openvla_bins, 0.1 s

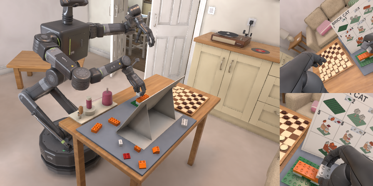R 0 -5 1400, 8 77 63, 72 39 -57, 27, tips 15 24 124, 24 65 126, 6 66 125, -10 42 56, -22 42 51. L 25 -342 1489, -8 87 48, -82 -33 46, 96, tips 15 12 123, 21 -106 124, 4 -106 125, -13 -107 122, -28 -104 102. Base. Camera 785, 8 -87 -49

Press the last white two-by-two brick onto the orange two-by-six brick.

127 129 129 128 128 128 32 128 128 128 128 128 128 128 128 128 128 128 128 128 128 128 128 128 128 128 128 128 255 128 128 128 128 128 128 128 128 128 128 128 128 128 128 128 128 128 128
